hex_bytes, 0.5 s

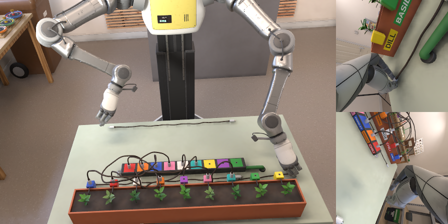R -345 859 964, -58 82 -1, 1 0 -100, 9, tips 16 33 135, 16 68 136, 7 47 80, -11 43 71. L 449 979 736, 53 85 -2, 0 3 100, 0, tips 17 -39 134, 17 -62 136, 7 -49 70, -11 -46 62. Base. Camera 995, -4 65 76, 100 6 0

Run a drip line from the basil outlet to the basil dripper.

7FE801804800800800EAF8008008008008008008008008008008008007B783184C7AB557816FFF8008008008007F28068007FB7EE8007FC7F4800800800
